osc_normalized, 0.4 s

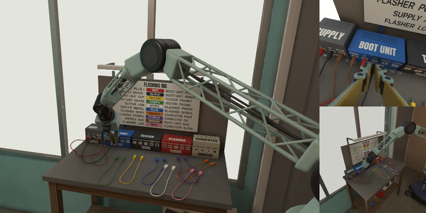R 883 -732 71, 5 -56 -83, -100 -9 0, 11. Camera 386 554 694, 16 -94 -28, -98 -18 4

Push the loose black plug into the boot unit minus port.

[0.003, -0.069, 0.002, -0.001, -0.005, -0.076, 1.00]
